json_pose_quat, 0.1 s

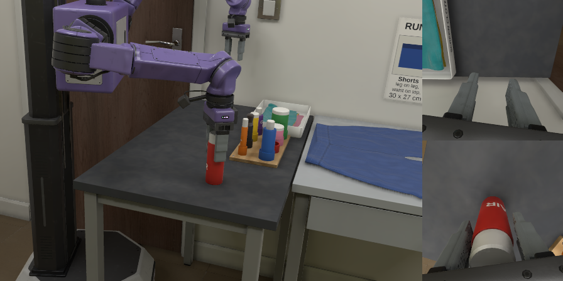R 434 -435 83, 0 0 -100, -29 96 0, 56. L 517 244 212, 0 0 -100, -88 47 0, 40. Base. Camera 368 -1539 517, 5 94 -34, 100 -2 7
{"right": {"position": [0.434, -0.435, 0.083], "rotation": [0.001, -0.145, 0.989, -0.002], "gripper": 0.056}, "left": {"position": [0.517, 0.244, 0.212], "rotation": [0.001, -0.515, 0.857, -0.001], "gripper": 0.040}, "base": [0.000, 0.000, 0.000]}

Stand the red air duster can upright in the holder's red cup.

{"right": {"position": [0.435, -0.435, 0.084], "gripper": 0.053}}
